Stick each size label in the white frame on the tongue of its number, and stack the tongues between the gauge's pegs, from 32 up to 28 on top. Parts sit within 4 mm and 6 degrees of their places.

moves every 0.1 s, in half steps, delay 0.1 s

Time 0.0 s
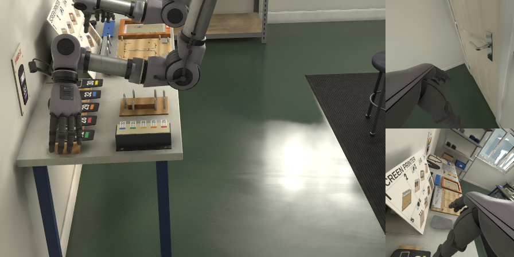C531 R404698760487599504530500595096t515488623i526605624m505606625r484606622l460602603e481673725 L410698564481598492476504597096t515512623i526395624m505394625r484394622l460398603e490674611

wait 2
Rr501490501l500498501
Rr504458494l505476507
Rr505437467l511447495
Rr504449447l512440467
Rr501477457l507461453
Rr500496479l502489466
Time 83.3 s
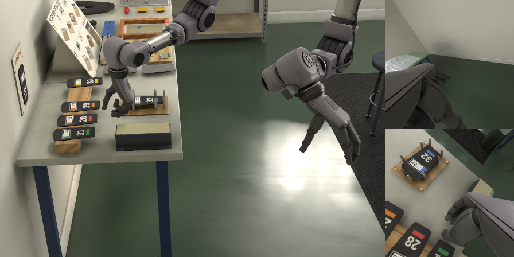C531 R425738669437577495577564508020t515530624i522565625m505565625r489540566l473538560e501673715 L577698543493598480412504547096t515512623i526395624m505394625r484394622l460398603e597674634

R454522444497500506500
R471530468
R488530487
R500522500
hold
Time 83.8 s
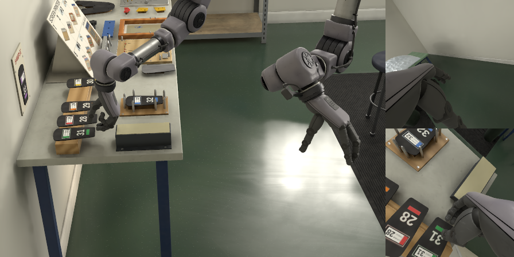C531 R416744659434575494574566507020t515530624i522565625m505565625r489540566l473538560e493667699 L577698543493598480412504547096t515512623i526395624m505394625r484394622l460398603e597674634

hold
hold
R500510500500500498500
R498522500499500494500
R492528499499498494500
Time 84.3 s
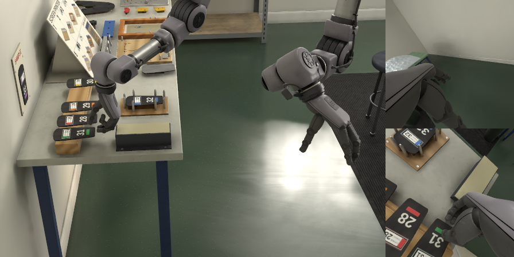C531 R416746659435575494575566507020t515530624i522565625m505565625r489540566l473538560e492667698 L578698543493598480412504548096t515512623i526395624m505394625r484394622l460398603e597674634

R488530500
R486522498500500502500
R486510498499500508500t500502500i500499500m500498500
R492502497499500508500t500505500i500496500m500495500
R500502500499500506500m500495500
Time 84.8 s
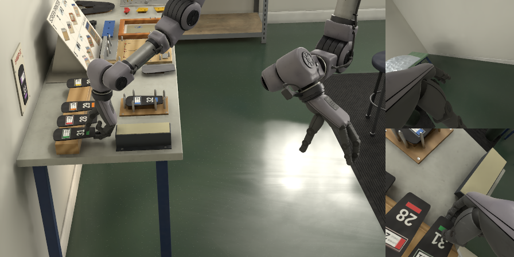C531 R413751659433574493574567507018t515530624i522564625m505564625r489540566l473538560e488663693 L577698543493598480412504547096t515512623i526395624m505394625r484394622l460398603e597674634

R500500500499500506500t500504500i500496500m500494500
Rt500504500i500496500m500494500
R500500500501500504500t500504500i500496500m500494500
R500500500501500506500t500499500i500496500m500494499
R502502500499500508500t500501499i500499500m500498499
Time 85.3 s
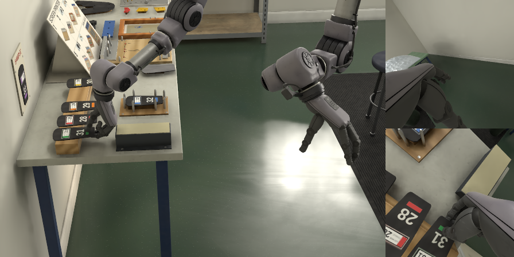C531 R413751659430571493571570507007t515535625i521558625m505556626r489540566l473538560e490665694 L577698543493598480412504547096t515512623i526395624m505394625r484394622l460398603e597674634

R502502500499500508500t500507498i500499499m500498498r500500499l500500499
Rt501513496i500497498m500497498r500500497l500500498
Rt501514496i500496498m500495498l500500497
Rt501511497r500500497
Ri500496499m500494497r500500497l500500498
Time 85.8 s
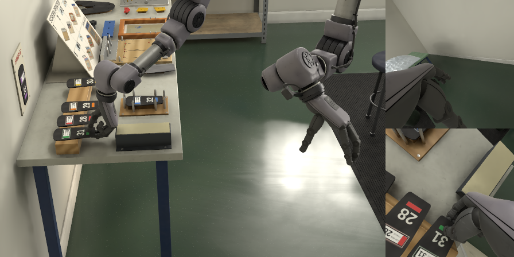C531 R413751658427568493568573507003t515538624i521557624m505555626r489540563l473538557e492666695 L577698543493598480412504547096t515512623i526395624m505394625r484394622l460398603e597674634

Rl500500498
Rr500500497l500500498
Rr500501497l500500498
R502502500
Rr500501497l500501498
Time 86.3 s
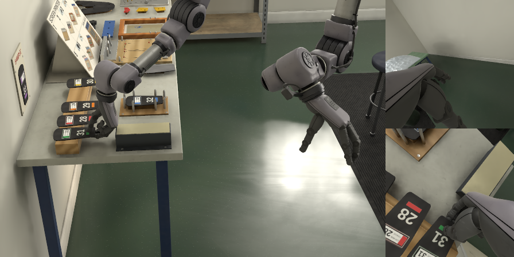C531 R413751658427568493568573507003t515537624i521557624m505555625r488541558l473538554e492666695 L577698543493598480412504547096t515512623i526395624m505394625r484394622l460398603e597674634

hold
hold
R500496500499500504500t502510497r500501499l500501498
R500488500497500510500
R504478501497500521500
R506468501498500531500
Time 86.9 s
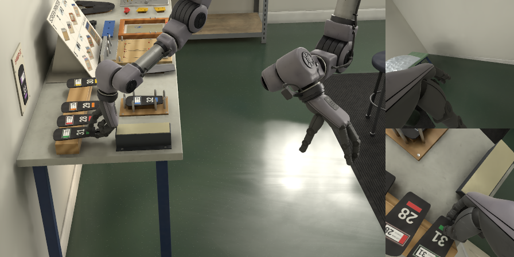C531 R413750658425565492565576506002t515538624i521556624m505554625r488542556l472539551e494668697 L577698543493598480412504547096t515512623i526395624m505394625r484394622l460398603e597674634

R510468503497500537500
R513468506495500537500
R530474530496502531500t500509497i500496499m500497500r500501500l500501500
R550480554499502522500m500498500
R567488576500502512500t500510497
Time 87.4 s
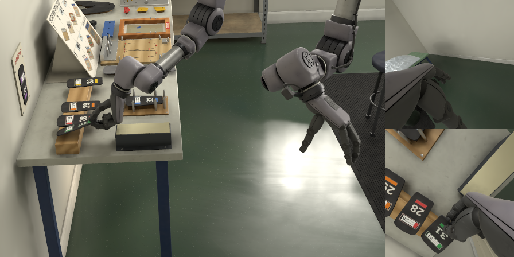C531 R416741661409542491541591503000t516539624i521555624m505552624r488542556l472539551e509674707 L577698543493598480412504547096t515512623i526395624m505394625r484394622l460398603e597674634

R570494583m500497499
R570494587500502500500
R573496589500504500500
R572496587500504500500
R572496585
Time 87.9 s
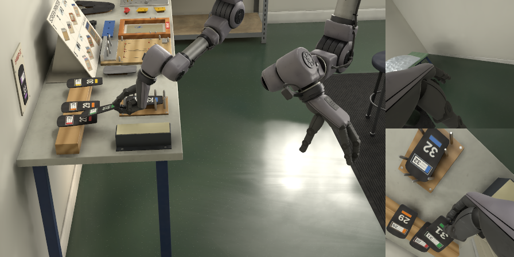C531 R434739682408537493537593502000t515539624i521555624m505552625r488543556l472540551e528676730 L577698543493598481412503548096t515512623i526395624m505394625r484394622l460398603e597674634

R572494587502502500500
R570496585502504498500
R570496587
R572496587500502500500
R567500580500502500500
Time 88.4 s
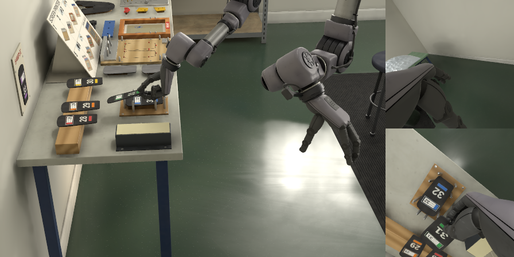C531 R453737705408539495539592501000t515539624i521555624m505552625r488543556l472540551e544669752 L577698543493598481412504548096t515512623i526395624m505394625r484394622l460398603e597674634

R558506567500502502500
R536514544501502504500
R519524522501502506500
R507518505499500504500
hold
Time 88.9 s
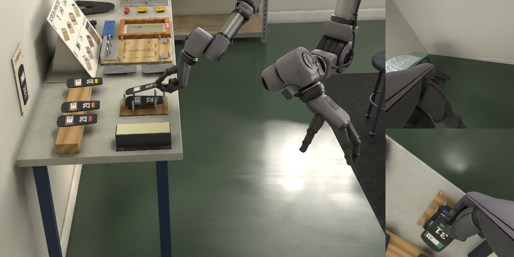C531 R465740719407536497536593501000t515539624i521555624m505552625r488543556l472540551e553660762 L578698543493598481412504547096t515512623i526395624m505394625r484394622l460398603e597674634

hold
hold
R498502500504500499500
R498504500510500501500
R498508498516500502500t501511496i500496499
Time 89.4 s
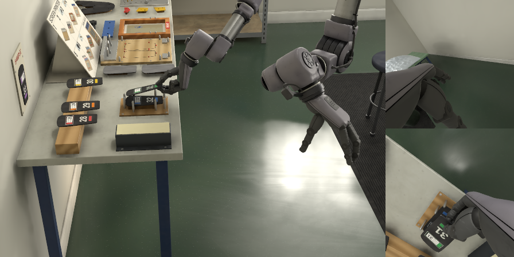C531 R466741720407536497536593501000t515539624i521555624m505552625r488543556l472540551e553660762 L578698543493598480412504547096t515512623i526395624m505394625r484394622l460398603e597674634

R498512498522500501500
R498514498522500501500
R498516498520500501500
R500520500512500502500
R500522500
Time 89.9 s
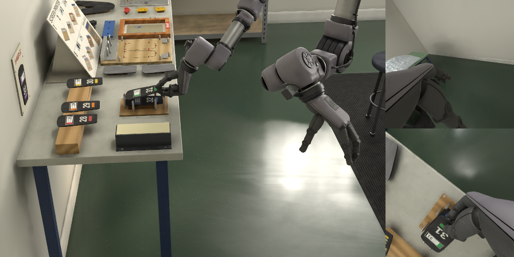C531 R465744720406535503535592518000t515540624i521555625m505552625r488543556l472540551e553665755 L577698543493598480412504547096t515512623i526395624m505394625r484394622l460398603e597674634

R502522502
R500518500
R498510500502500486500
R496502501502500469500t500508497m500498500
R496498499503500461500t500503499i500499500m500499500
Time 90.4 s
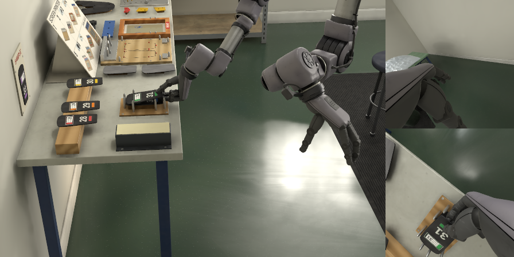C531 R465749720407537504537591520000t515540624i521555625m505552625r488543556l472540551e551666753 L578698543493598480412504547096t515512623i526395624m505394625r484394622l460398603e597674634

R498500498503500459500t500499500i500500499m500500499
R498500498503500459500i500501500m500501499
R498498498503500459500t500501500i500499500m500499500
R496494499503500459500t500501500i500499500m500499500
R494494497503500459500t500499499i500500499m500501499
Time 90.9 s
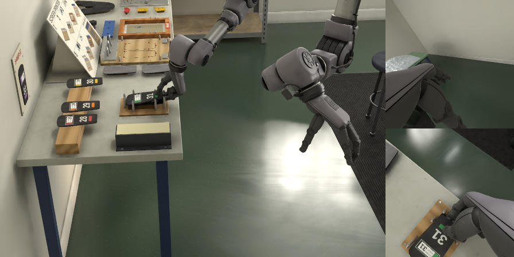C531 R465750720426567504566572522003t515537624i521557625m505554625r488543556l472540551e540668755 L577698543493598480412504548096t515512623i526395624m505394625r484394622l460398603e597674634

R492496499503502459500t500496499i500504499m500506499r500499501l500500501
R494498499503502461500t499491499i501509499m500513499r500498505l500499504
R496500499504500467500t499486500i501513499m500517499r500497506l500499504
R498502498503500477500t499488500i501511500m500510500r500498507l500499505
R504504499t500495501i500504501m500503501r500499505l500499504
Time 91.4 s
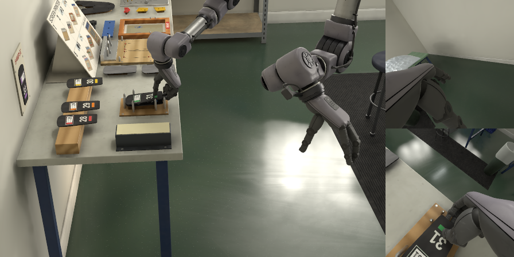C531 R465749719452587506586546524022t515529624i522566624m505566624r488541560l472539554e524669755 L577698543493598480412504548096t515512623i526395624m505394625r484394622l460398603e597674634

R508502501499502496500t500501501i500498501r500500504l500499504
R508502503500500498500
Rm500499500l500499501
Ri500499500
hold
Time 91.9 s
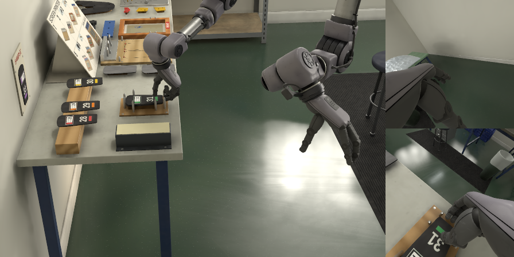C531 R466750719457590506588541524029t515525625i522569625m505569625r489540566l473538559e522669755 L577698543493598480412504547096t515512623i526395624m505394625r484394622l460398603e597674634

R500498500t500503500i500499500m500498500
R502486500498502502500t500504500i500496500m500496500
R502470502495502507500t500505499i500498500m500498500
R497450506491502511500t500501500
R486438514490502515500t500501500m500499500
R456454530490502514500t500504499i500498499m500497499r500500499
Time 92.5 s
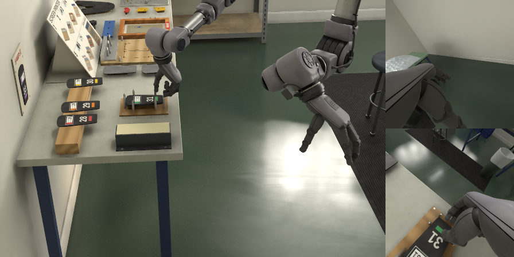C531 R466744720453588504587545521021t515530624i522566625m505566625r489540566l473537559e523666760 L578698543493598480412504548096t515512623i526395624m505394625r484394622l460398603e597674634

R426480546491502511500t501500500i500499500m500499500r500500501
R407496557493502511500t500499500i500499500r500500501
R405500557493502509500
R411502555493502509500
R409500555493502509500r500500499
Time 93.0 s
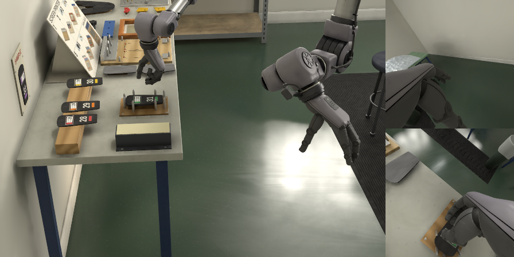C531 R448738731444583499582556516020t515530624i522565625m505565625r489540567l473537559e505652777 L577698543493598481412503548096t515512623i526395624m505394625r484394622l460398603e597674634

R409500557493500509500
R409500555493500509500
R409500555493502509500
R412502552493502509500
R420512547495502509500
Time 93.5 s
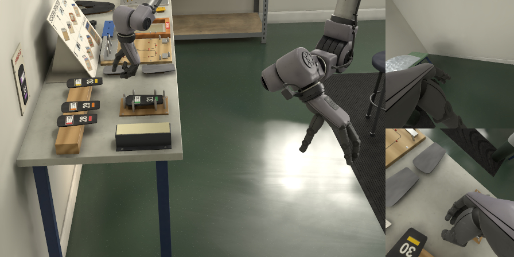C531 R424738745437578495577563511020t515529624i522565625m505565625r489540566l473537559e489640780 L577698543493598480412504548096t515512623i526395624m505394625r484394622l460398603e597674634

R436524537497500506500
R466532521499500504500
R489530508
R500520500
R500508498500500500500
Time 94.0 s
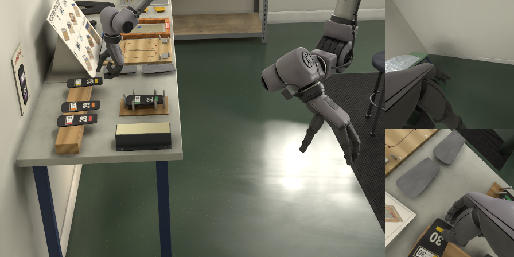C531 R410743753434574493574567508020t515529624i522565625m505565625r489540566l473537559e486645773 L577698543493598480412504547096t515512623i526395624m505394625r484394622l460398603e597674634

hold
hold
R500510500
R500520500
R498528498
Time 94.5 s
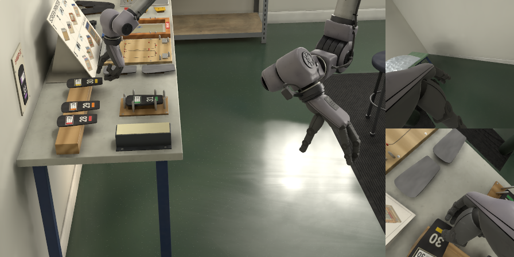C531 R409745753434574493574567508020t515529624i522565625m505565625r489540566l473537559e486646772 L577698543493598480412504547096t515512623i526395624m505394625r484394622l460398603e597674634

R492530497
R485522496
R481512494t500501500m500499500
R488502498500500502500t500505500i500496500m500495500
R496500501499500504500
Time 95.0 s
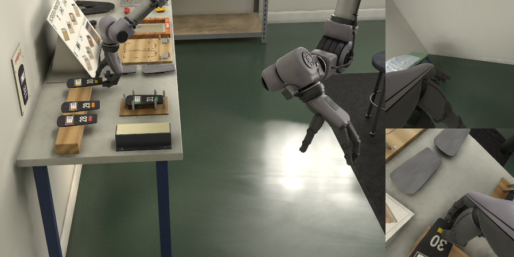C531 R407751752434574493574567508020t515530624i522565625m505565625r489540566l473537559e485653764 L578698543493598480412504547096t515512623i526395624m505394625r484394622l460398603e597674634

R502502502499500504500t500504500i500496500m500495500
R502502500501500504500t500504500i500496500m500495500
R500500500501500504500t500504500i500496500m500495500
R500500500499500506500t500499500i500496500m500495500
R500500500499500508500t500501500i500499500m500499500
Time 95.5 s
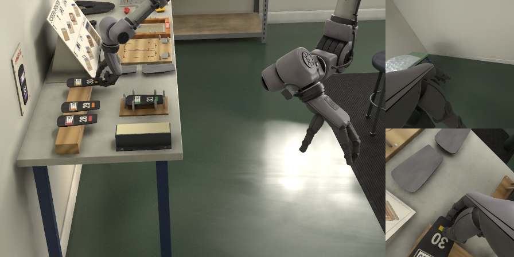C531 R406751752431572492572569508008t515535625i522559625m505557626r489540566l473537559e486653764 L577698543493598480412504547096t515512623i526395624m505394625r484394622l460398603e597674634

R502502500499500508500t501506498i500499499m500498498
Rt501512497i500497499m500498498r500500497l500500498
Rt501513496i500496499m500495498
Ri500496499r500500497l500500497
Ri500495499m500494498r500500497
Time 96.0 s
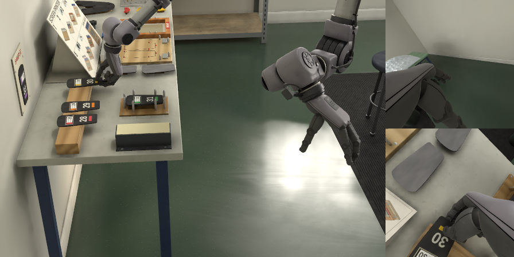C531 R406751752427568492568573508004t515537624i521557625m505556625r489540563l473537558e488653766 L577698543493598480412504547096t515512623i526395624m505394625r484394622l460398603e597674634

R502500500i500495498l500500498
R502496500499500504500r500500497l500500498
R500488500500500512500t501511496r500501497l500500498
R502478502499500520500i500497499l500501498
R504470501496500529500
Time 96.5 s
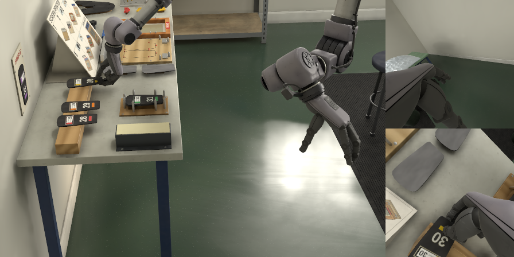C531 R406750752425565492565576507002t515538624i521556624m505555625r489540559l473537554e490652768 L577698543493598480412504548096t515512623i526395624m505394625r484394622l460398603e597674634

R508466503497500535500i500497499r500501498l500501498
R516470498495500537500
R540476480496500531500
R564480465497502523500t501508498r500501499l500501499
R581486455
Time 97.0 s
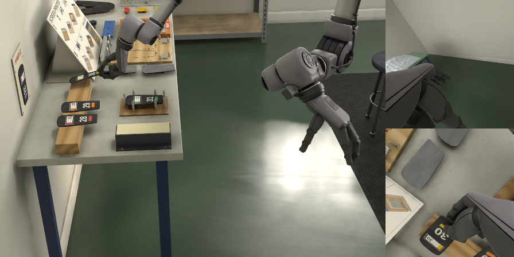C531 R410741751410542491542591505000t515540623i521555624m505553624r488542556l473539552e500649777 L577698543493598481412504548096t515512623i526395624m505394625r484394622l460398603e597674634

R592490447499504506500
R595492445500504502500
R599494442500504500500i500496499l500501500
R595494445500504498500
R595494445500504498500
